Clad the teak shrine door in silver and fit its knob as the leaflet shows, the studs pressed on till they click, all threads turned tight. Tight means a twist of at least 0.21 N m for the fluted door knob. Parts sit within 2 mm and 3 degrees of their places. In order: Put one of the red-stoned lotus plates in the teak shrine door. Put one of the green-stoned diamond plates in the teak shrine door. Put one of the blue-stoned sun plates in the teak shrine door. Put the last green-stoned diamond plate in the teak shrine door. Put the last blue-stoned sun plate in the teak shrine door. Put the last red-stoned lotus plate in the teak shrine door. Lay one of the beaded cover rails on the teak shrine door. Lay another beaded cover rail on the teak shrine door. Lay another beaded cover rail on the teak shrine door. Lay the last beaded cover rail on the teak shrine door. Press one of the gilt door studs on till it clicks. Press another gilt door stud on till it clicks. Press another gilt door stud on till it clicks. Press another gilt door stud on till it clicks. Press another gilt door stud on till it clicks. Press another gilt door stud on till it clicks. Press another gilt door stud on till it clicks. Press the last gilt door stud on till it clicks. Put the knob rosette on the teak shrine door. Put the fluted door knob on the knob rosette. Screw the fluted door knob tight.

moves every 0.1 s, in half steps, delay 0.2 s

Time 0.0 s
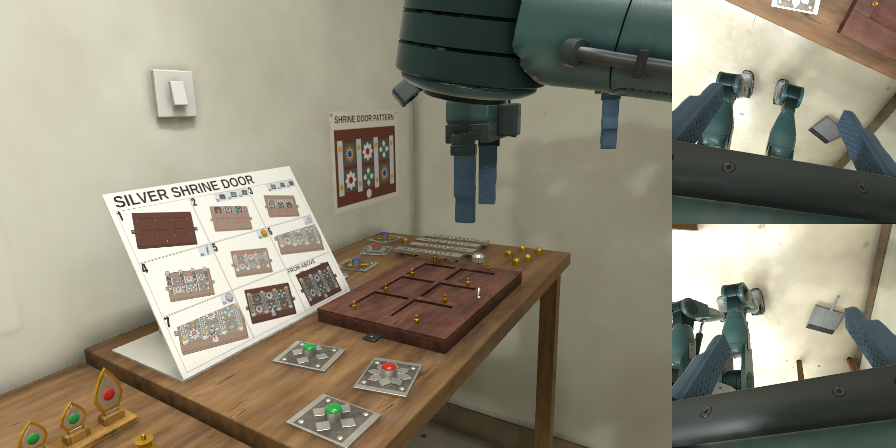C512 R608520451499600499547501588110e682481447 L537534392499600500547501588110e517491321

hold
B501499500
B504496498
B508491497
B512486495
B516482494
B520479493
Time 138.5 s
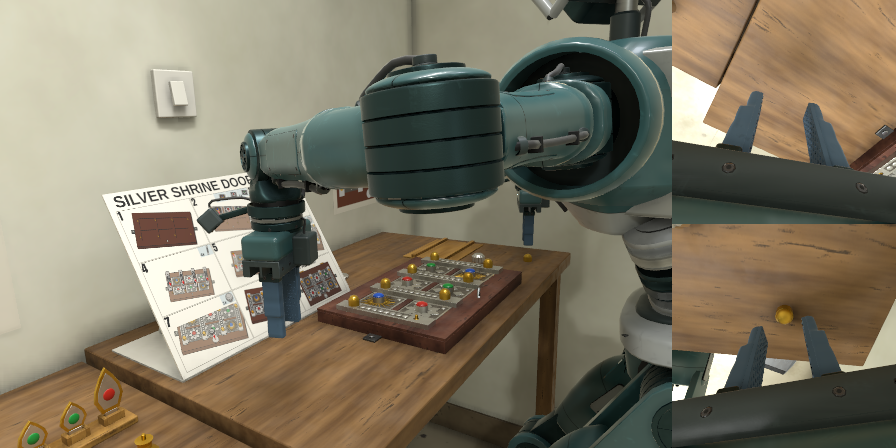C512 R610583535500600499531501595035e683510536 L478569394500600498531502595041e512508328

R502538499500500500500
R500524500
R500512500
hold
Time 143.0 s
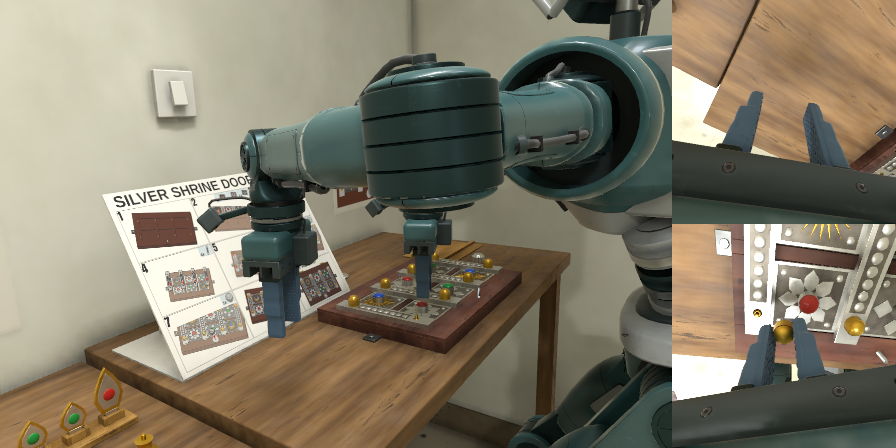C512 R530577439501600499530501595019e559512507 L478569394500600498531502595041e512508328

hold
hold
hold
hold
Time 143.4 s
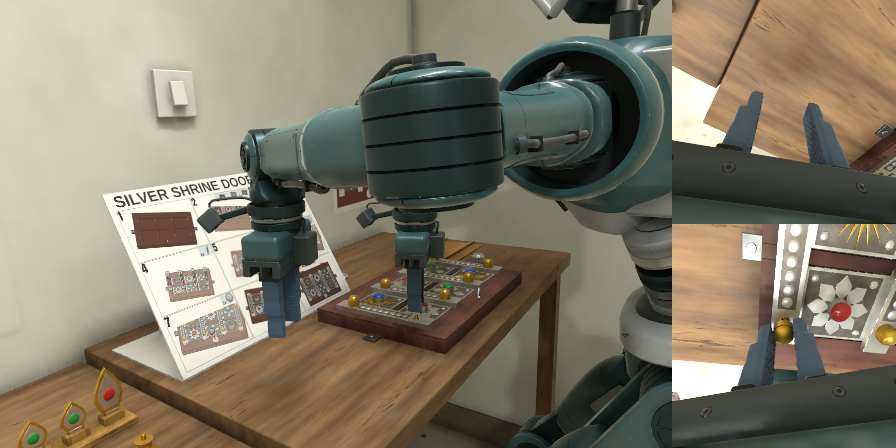C512 R527580435500600499530501595019e558514503 L478569394500600498531502595041e512508328

R501500502
hold
R501500502
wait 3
R500506500
R499512498498500501500
R499516498
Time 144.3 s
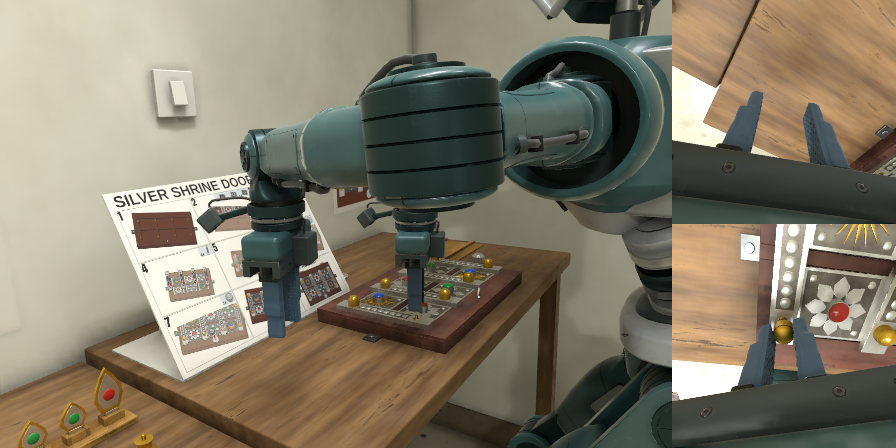C512 R527580435500600499530501595019e558513503 L478569394500600498531502595041e512508328

R498518501
R500518500
R501520502
R500518500
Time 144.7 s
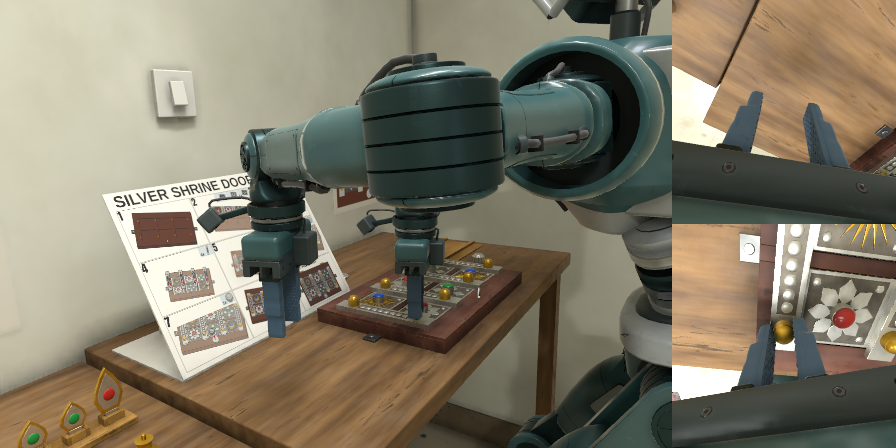C512 R527584435500600498530502595019e558516503 L478569394500600498531502595041e512508328

R501520502
R499522502
R499518502
R501506502
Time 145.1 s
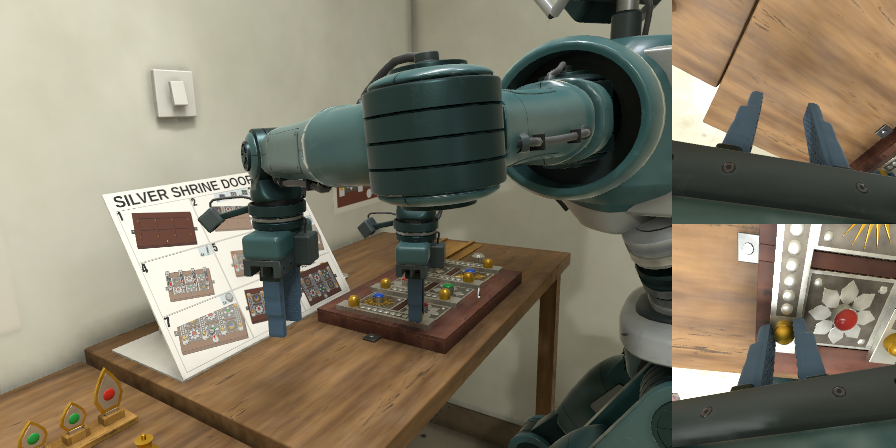C512 R527585435500600498530502595019e558516503 L478569394499600498531502595041e512508328

R501494502
R500492500
hold
hold
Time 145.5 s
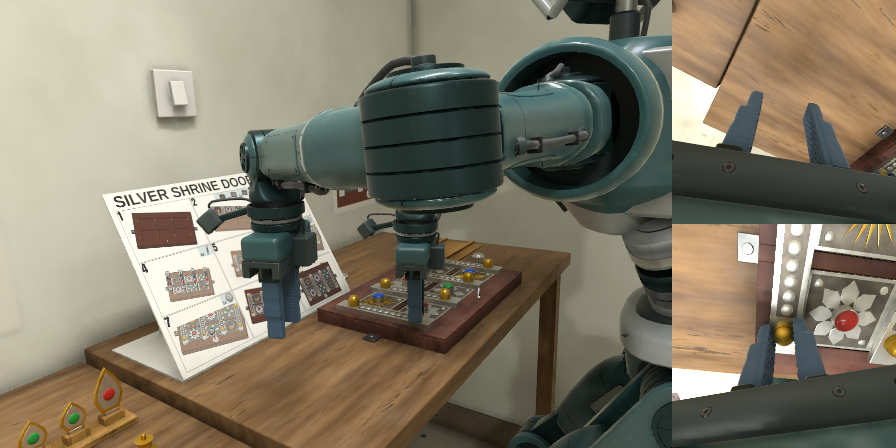C512 R527585435500600498530502595019e558516503 L477569394500600498531502595041e512508328

hold
R501492502500500500512
hold
hold
hold
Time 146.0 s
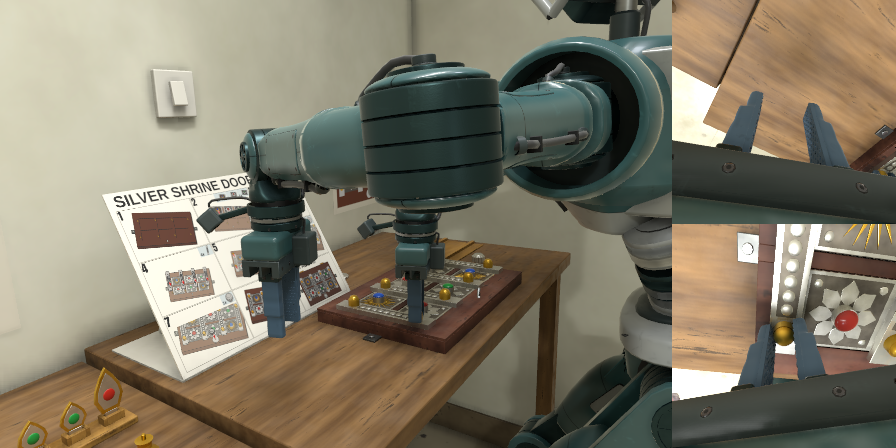C512 R527585435500600498530502595022e558516503 L478569394500600499531502595041e512508328

R500498500
R500484500
R499468504500502500520
R494468529499508498500
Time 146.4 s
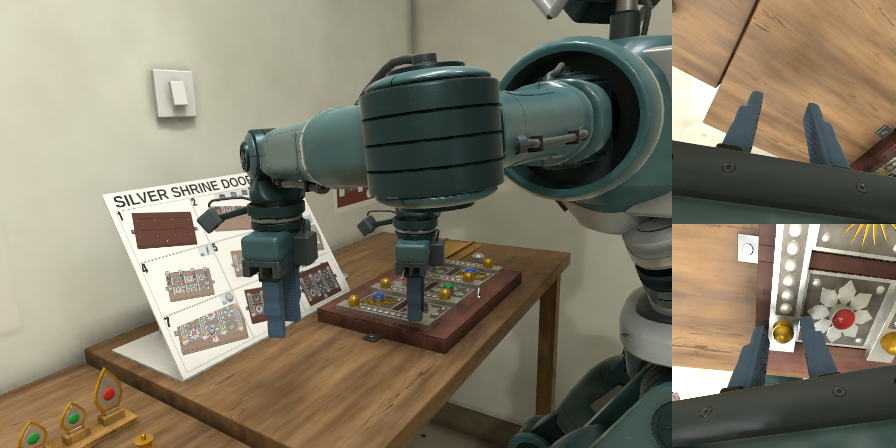C512 R527584435500600498530502595031e558515503 L478569394500600498531502595041e512508328

R488478556499514498500
R488488571497524497500
R487494575496532495500
R488500569496536495500
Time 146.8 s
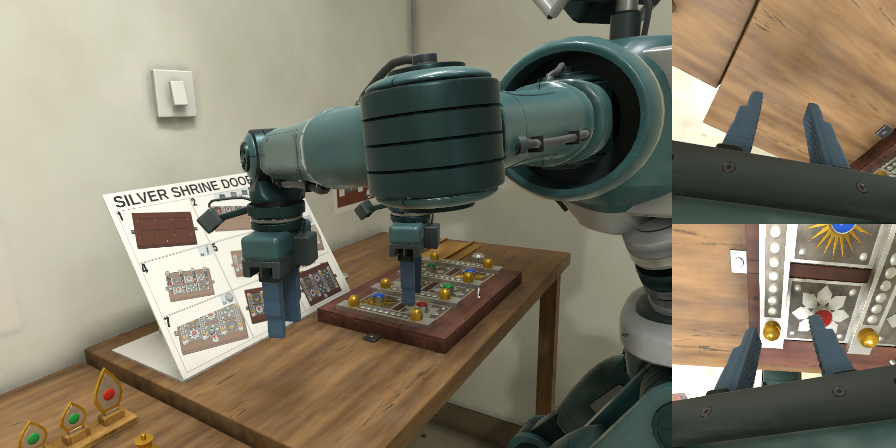C512 R525577443501600497538502593051e561512512 L478569394500600498531502595041e512508328

R488502562495536497500
R489500560495536497500
R490500557496536495500
R490500555496536495500
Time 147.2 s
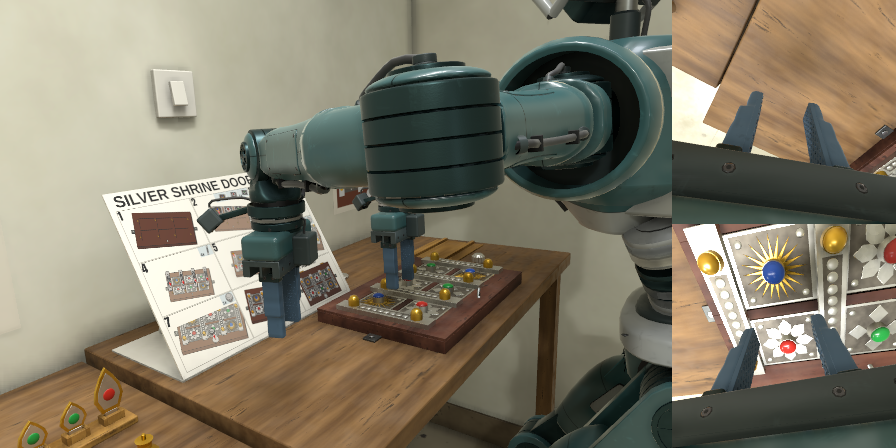C512 R523577458502600493561504579051e568512523 L478569394500600499531502595041e512508328

R489500554497534497500
R488500556497534497500
R488500558494536495500
R489500560494536495500
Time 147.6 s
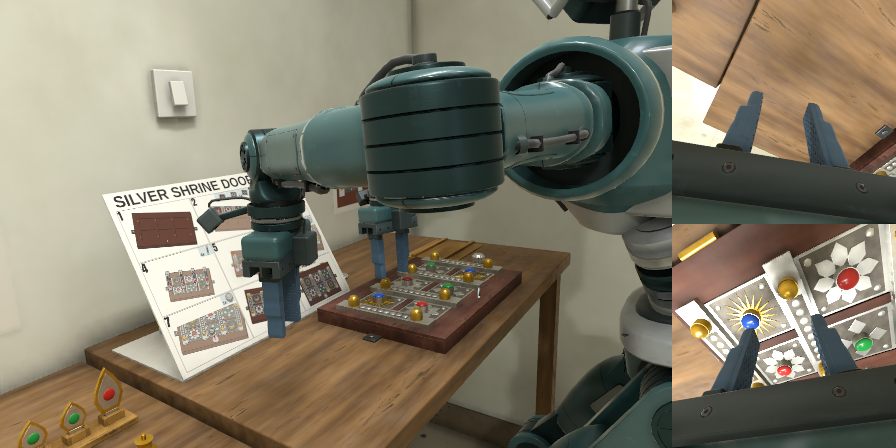C512 R521577469504599490579504562051e572513528 L478569394500600499531502595041e512508328

R488500564497536497500
R485498574497536497500
R481498583496532495500
R476500591497520497500
